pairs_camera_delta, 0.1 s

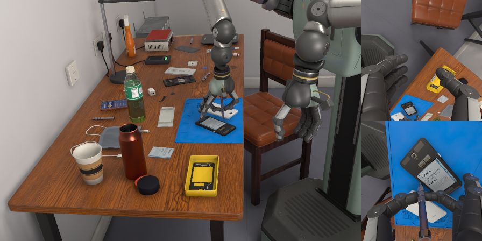R 157 -37 1473, 7 82 56, -99 11 -3, 5, tips 0 -13 129, 23 81 144, 0 10 131, -23 81 144. L 289 34 1012, -8 90 42, -91 10 -40, 52, tips 0 36 145, 23 -34 146, 0 -34 146, -23 -34 146. Base. Camera 770, -8 -87 -49

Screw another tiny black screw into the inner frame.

R: position x=+0 y=+0 z=+0 grip=-5 thumb thumb_x=+0 thumb_y=+22 thumb_z=-18 index index_x=+0 index_y=+1 index_z=-1 middle middle_x=+0 middle_y=-33 middle_z=-32 ring ring_x=+0 ring_y=+1 ring_z=+0 | L: position x=+0 y=+0 z=+0 grip=-1 thumb thumb_x=+0 thumb_y=+0 thumb_z=+0 index index_x=+0 index_y=+0 index_z=+0 middle middle_x=+0 middle_y=+0 middle_z=+0 ring ring_x=+0 ring_y=+0 ring_z=+0 | base forward=+0 left=+0 turn_left=+0.0
